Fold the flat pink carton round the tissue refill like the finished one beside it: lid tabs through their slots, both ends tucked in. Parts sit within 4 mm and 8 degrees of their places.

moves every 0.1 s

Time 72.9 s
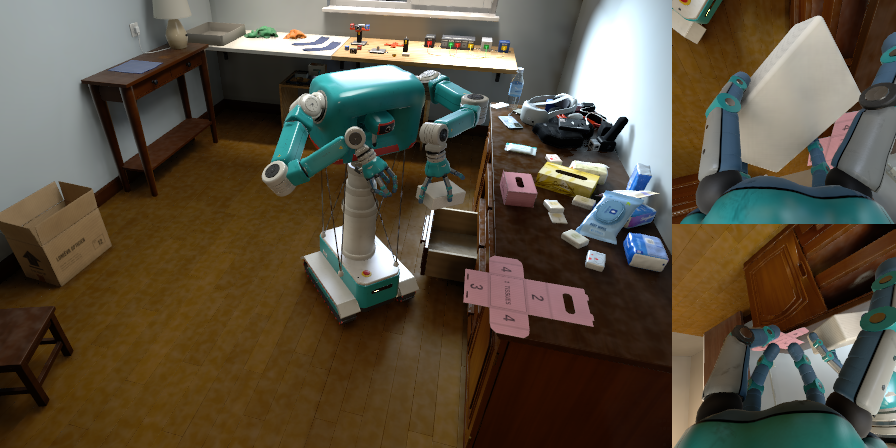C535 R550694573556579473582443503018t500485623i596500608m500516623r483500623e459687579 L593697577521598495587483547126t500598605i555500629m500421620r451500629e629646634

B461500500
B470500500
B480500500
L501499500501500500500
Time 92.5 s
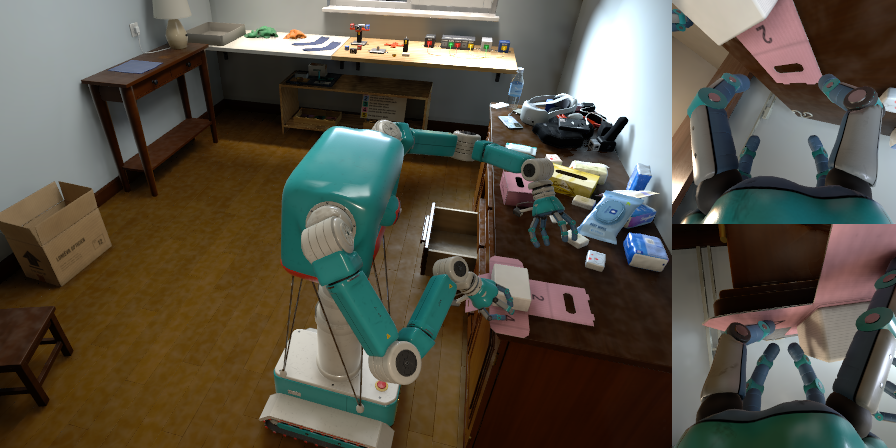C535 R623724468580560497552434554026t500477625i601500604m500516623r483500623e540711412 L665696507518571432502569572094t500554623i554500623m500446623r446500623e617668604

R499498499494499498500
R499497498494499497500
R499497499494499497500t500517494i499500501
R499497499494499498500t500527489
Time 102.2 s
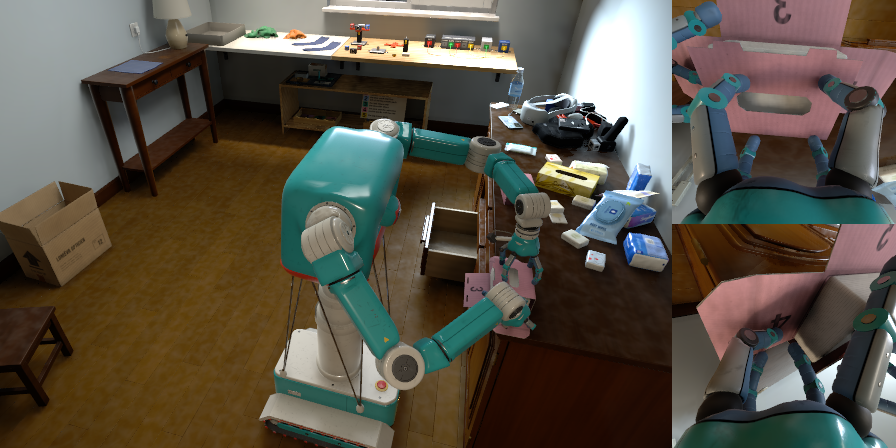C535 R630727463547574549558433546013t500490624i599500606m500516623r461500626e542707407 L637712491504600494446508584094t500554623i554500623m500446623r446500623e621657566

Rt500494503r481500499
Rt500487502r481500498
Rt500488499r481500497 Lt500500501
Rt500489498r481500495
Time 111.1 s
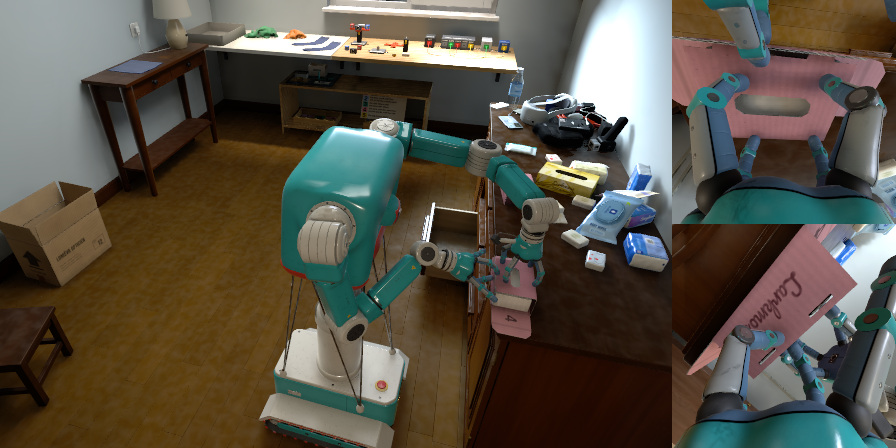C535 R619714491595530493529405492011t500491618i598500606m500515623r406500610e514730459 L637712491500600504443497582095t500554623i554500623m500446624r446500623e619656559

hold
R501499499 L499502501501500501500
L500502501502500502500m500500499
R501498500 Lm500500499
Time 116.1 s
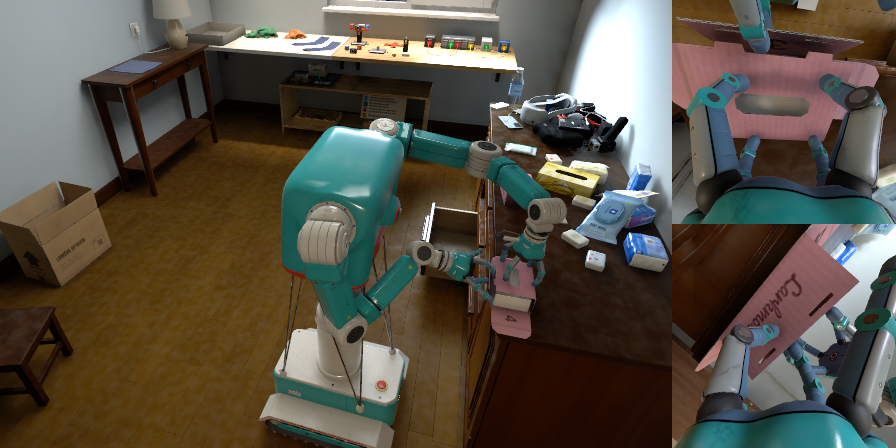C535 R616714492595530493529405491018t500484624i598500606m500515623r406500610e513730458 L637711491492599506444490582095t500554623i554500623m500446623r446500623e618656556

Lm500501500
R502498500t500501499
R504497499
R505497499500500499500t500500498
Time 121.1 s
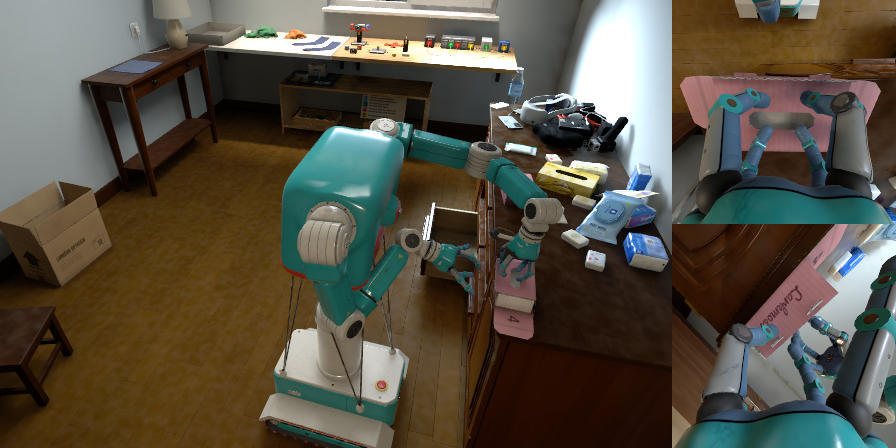C535 R606713496591539488537408488019t500483623i598500606m500515623r406500610e512730461 L631711490487599505454490588049t500533623i530500622m500470623r470500623e619657557

L495499499499503503500
hold
hold
hold
L499502501
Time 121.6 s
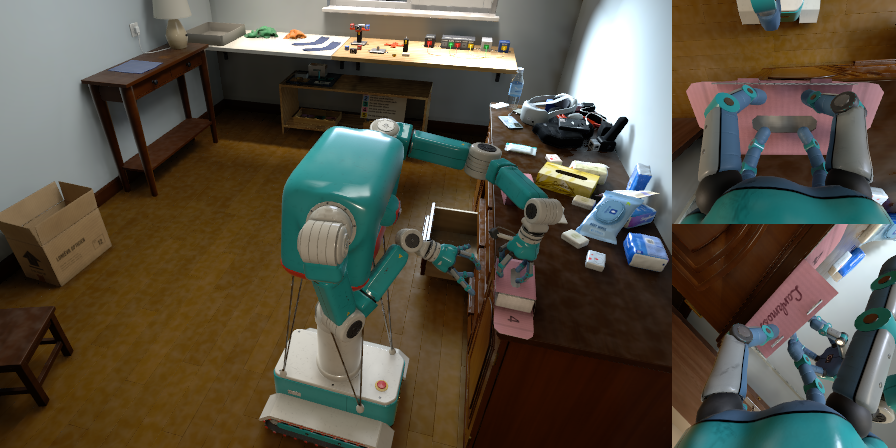C535 R606713496591539488537408488019t500483623i598500606m500515623r406500610e512730461 L631711490485599504456489589053t500533623i534500623m500467623r467500623e619658557

L499506501
L499508501
L499507500
L499503500
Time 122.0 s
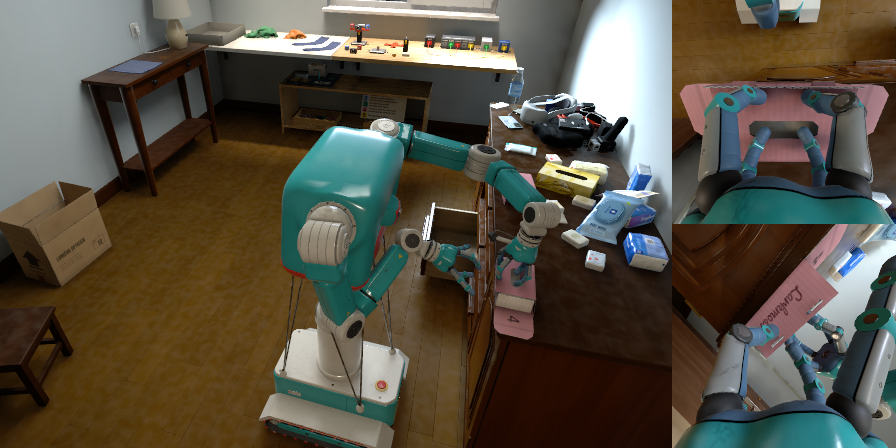C535 R606713496591539488537408488019t500483623i598500606m500515623r406500610e512730461 L630714490485599504456489589053t500533623i534500623m500467623r467500623e618660557

L499501500
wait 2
Lt500507501i507500501m500493500r493500500
Lt500509501i509500501
Lt500509500i510500501
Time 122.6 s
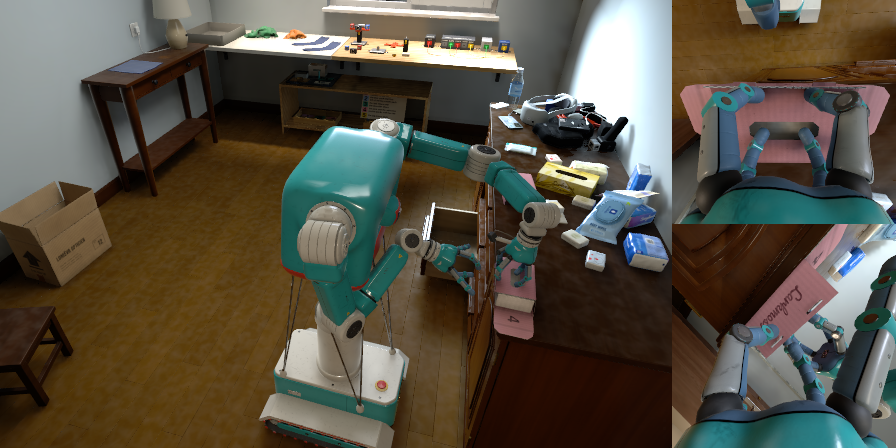C535 R606713496592538488537408488019t500483623i598500606m500515623r406500610e512730461 L630714490485599504456489589060t500538623i538500623m500465623r465500623e618660557

Lt500507500i508500500m500494500r494500500
Lm500494500r493500500
Lt500499500i499500500m500498500r498500500
Lt500497500i497500500
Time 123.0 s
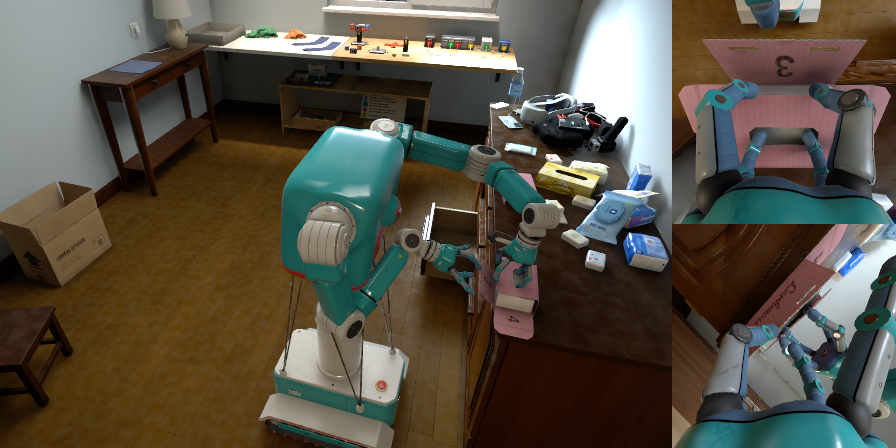C535 R606713496592539488537408488019t500483623i598500606m500515623r406500610e512730461 L630715490485599504456489589070t500542623i543500623m500459623r460500623e618660557

Lm500501500
Lt500498500
Lr501500500
hold
Li499500500
hold
L500499500501500500500t500491500i492500500m500508500r508500500
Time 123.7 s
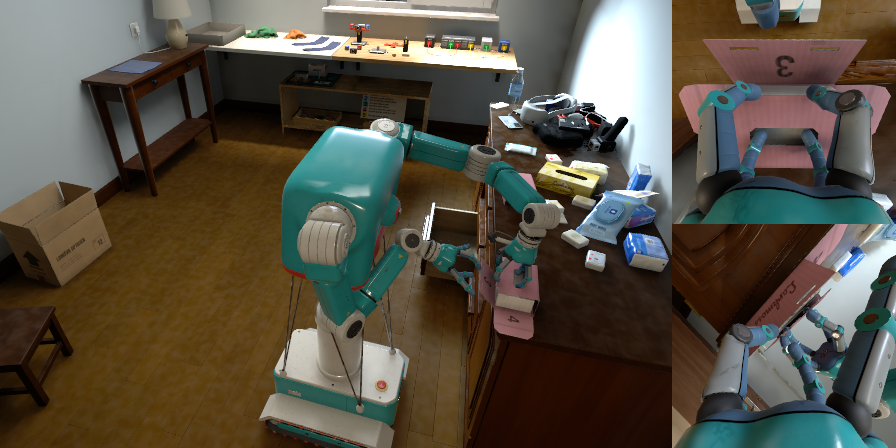C535 R606713496592539488537408488019t500483623i598500606m500515623r406500610e512730461 L630715490485599505456489589066t500540623i540500623m500460623r460500623e618660557

L501499500501500501500t500488500i488500500m500512500r512500500
L501499499501500502500t500488500i488500500m500512500r512500500
L501498499501500503500t500489500i487500500m500512500r512500500
L501498499501500503500t500494500i494500500m500505500r505500500
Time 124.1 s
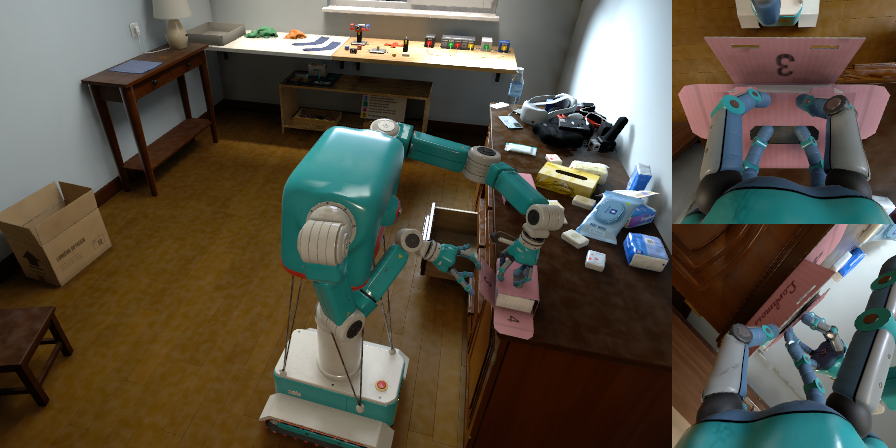C535 R606713496591539488537408488019t500483623i598500606m500515623r406500610e512730461 L631714490481598506456486589038t500525623i527500624m500474623r474500623e618660555

L502499500500500502500t500495500i494500500m500505500r506500500
L502499500500500502500t500496498i494500498m500505498r505500498
L502499500501500503500t500490496i486500494m500514494r514500494
L501499499501500503500t500500501i498500500m500502500r501500500
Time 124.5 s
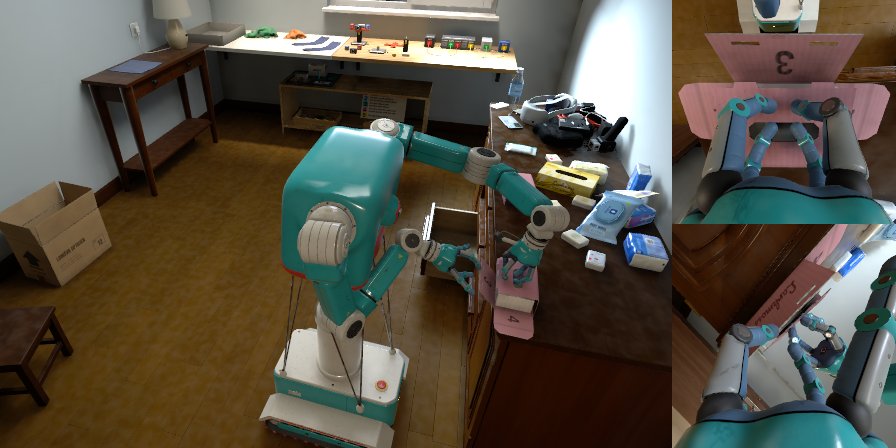C535 R606713496591539488537408488019t500483623i598500606m500515623r406500610e512730461 L632715489477597507457484589021t500517621i517500620m500483620r483500620e617660553

L501499499501500502500t500503502
L502498500501500502500t500505502m500495503
L502498500501500502500r498500501
L501498500501500502500
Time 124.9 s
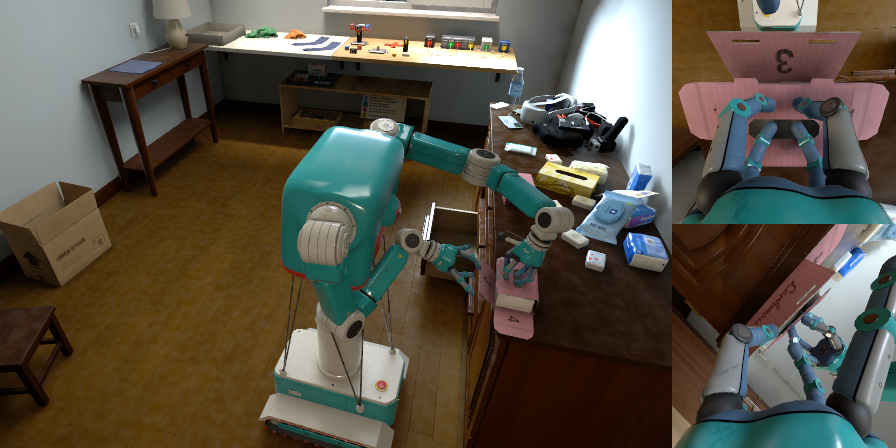C535 R606713496591539488537408488019t500483623i598500606m500515623r406500610e512730461 L633714489474596508457481588030t500522623i521500623m500479623r479500623e616660551

Li501500500
L499498500499500497500
L499497500497500490500e507495516
L498497501496500486500
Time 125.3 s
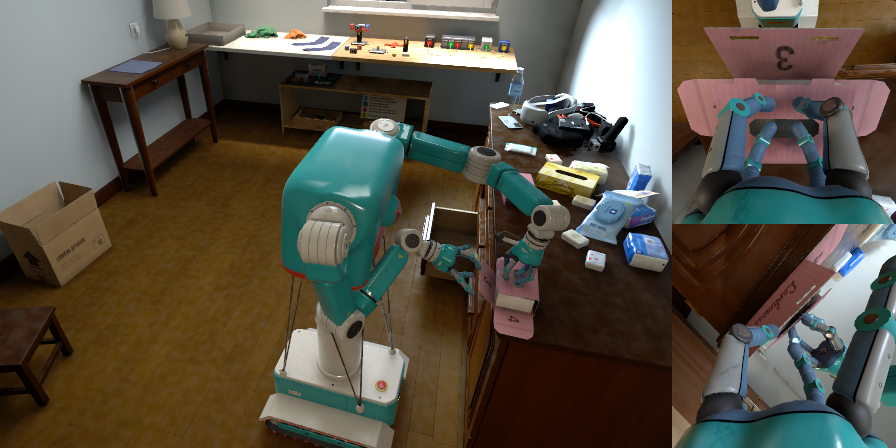C535 R606713496591539488537408488019t500483623i598500606m500515623r406500610e512730461 L633714489483598506456487589030t500522623i521500623m500479623r478500623e617659553

L497496501495500485500
L497496501495499486500
L497496501495500486500
L497497501496500489500
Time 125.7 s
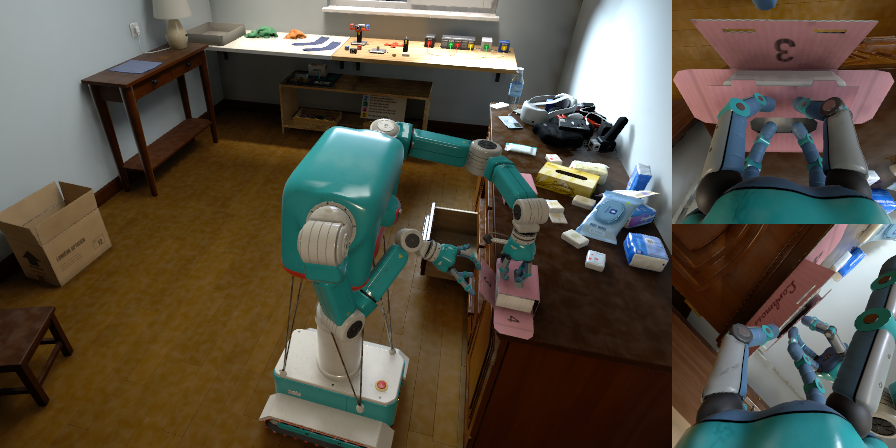C535 R606713496592539488537408488019t500483623i598500606m500515623r406500610e512730461 L632713489504600499455503589030t500522623i521500623m500479623r478500623e620657561

L498498501498500494500
hold
hold
L499499500
Lt500504500i504500500m500496500r496500500
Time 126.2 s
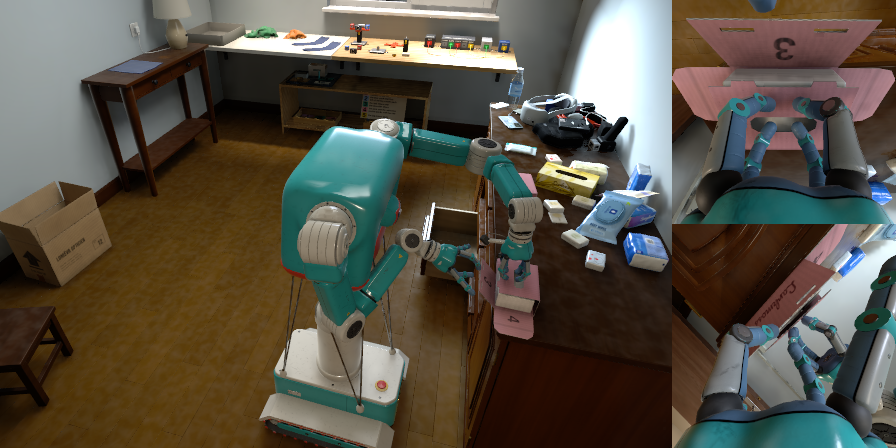C535 R606713496592539488537408488019t500483623i598500606m500515623r406500610e512730461 L632713490507600498455505589030t500522623i522500623m500478623r478500623e620657563

L500499500t500513500i513500500m500487500r487500500
L501499500t500520500i521500500m500480500r480500500
L502499499t500530499i526500500m500474500r474500500
L502498499t500533498i528500500m500472500r472500500
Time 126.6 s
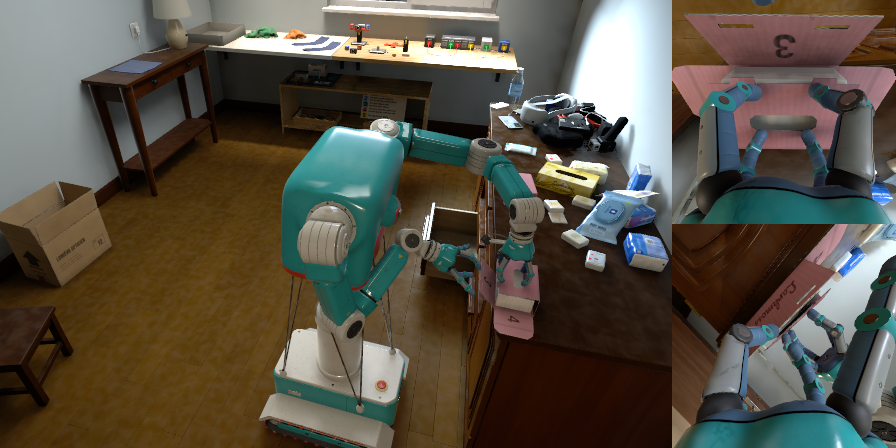C535 R606713496591539488537408488019t500483623i598500606m500515623r406500610e512730461 L633713489507600498455505589079t500548623i544500623m500456624r456500624e620657562

L501498499t500519499i522500500
L501498500t500506500i512500499
L502499500
L502498500
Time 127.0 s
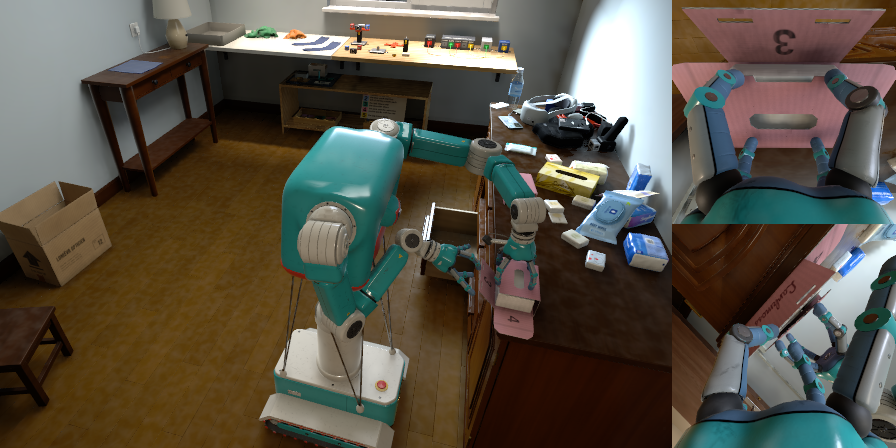C535 R606713496591539488537408488019t500483623i598500606m500515623r406500610e512730461 L634713489507600498455505589106t500560623i560500623m500441624r441500623e620657562

L501498499
L501498499
L502499499
L502499500
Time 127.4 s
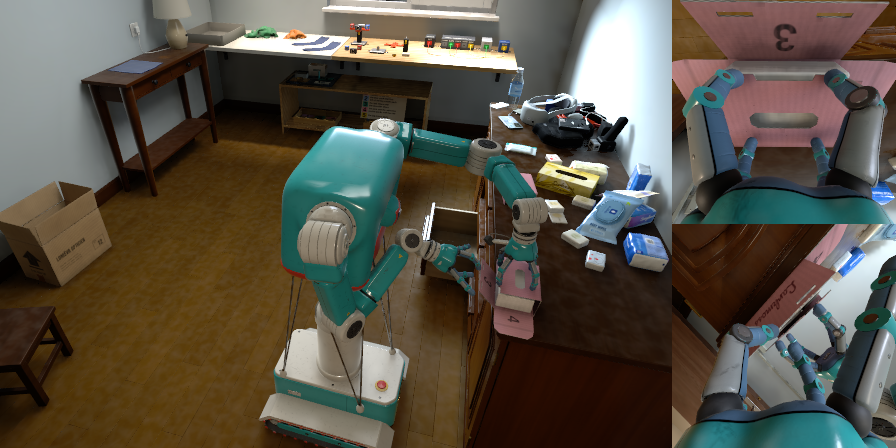C535 R606713496591539488537408488019t500483623i598500606m500515623r406500610e512730461 L635713489506600498455505589106t500560623i560500623m500441623r441500623e620657561

L502499500
L502498500
L501498499
L501498499
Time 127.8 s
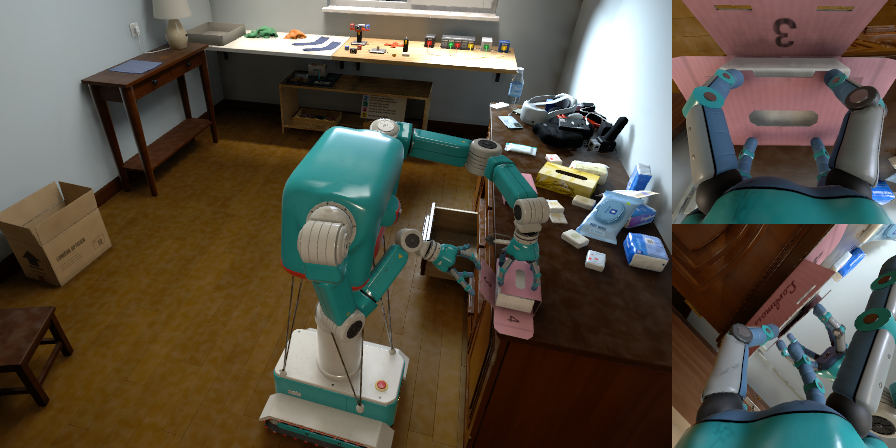C535 R606713496591539488537408488019t500483623i598500606m500515623r406500610e512730461 L636713488507600498455505589106t500560623i560500623m500441623r441500623e620657561

L501499499
L501499500
L502499500
L502498500
